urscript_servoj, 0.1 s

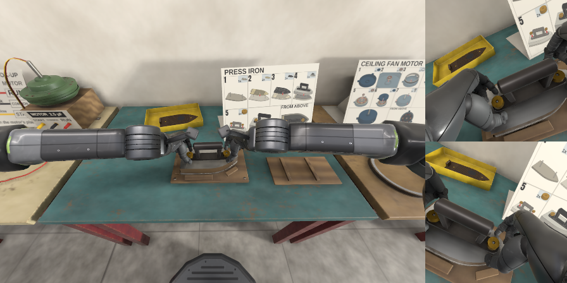R joints 104 41 -98 121 -126 63 -87, 491 -54 70, -2 29 -96, 100 6 -1, 26, tips 15 18 124, 15 75 125, 6 43 70, -10 40 62, -21 40 55. L joints 105 45 -100 126 51 -67 100, 483 83 70, 2 -29 -96, -100 -6 0, 24, tips 15 -20 124, 15 -75 126, 7 -43 71, -10 -41 62, -22 -40 56. Torso joints 180. Base. Head 0 37. Camera 164 0 481, 68 0 -73, 0 -100 0
servoj([1.8145, 0.7172, -1.7181, 2.1132, -2.2016, 1.0991, -1.5240]) # right
rq_move(187) # right
set_thumb([0.015, 0.018, 0.124]) # right
set_index([0.015, 0.075, 0.125]) # right
set_middle([0.006, 0.043, 0.070]) # right
set_ring([-0.010, 0.040, 0.062]) # right
set_little([-0.021, 0.040, 0.055]) # right
servoj([1.8395, 0.7850, -1.7499, 2.1970, 0.8860, -1.1665, 1.7538]) # left
rq_move(192) # left
set_thumb([0.015, -0.020, 0.124]) # left
set_index([0.015, -0.075, 0.126]) # left
set_middle([0.007, -0.043, 0.071]) # left
set_ring([-0.010, -0.041, 0.062]) # left
set_little([-0.022, -0.040, 0.056]) # left
set_torso([0.180])
set_base([0.000, 0.000, 0.0000])
set_head([-0.0001, 0.6491])

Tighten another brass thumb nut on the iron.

servoj([1.8346, 0.7250, -1.7068, 2.1175, -2.1707, 1.1070, -1.5384]) # right
rq_move(189) # right
set_thumb([0.015, 0.019, 0.124]) # right
set_index([0.015, 0.074, 0.125]) # right
set_middle([0.006, 0.044, 0.073]) # right
set_ring([-0.010, 0.040, 0.063]) # right
set_little([-0.021, 0.040, 0.056]) # right
servoj([1.8603, 0.7962, -1.7359, 2.2020, 0.9197, -1.1736, 1.7362]) # left
rq_move(190) # left
set_thumb([0.016, -0.020, 0.124]) # left
set_middle([0.007, -0.043, 0.074]) # left
set_ring([-0.010, -0.041, 0.065]) # left
set_little([-0.021, -0.039, 0.058]) # left
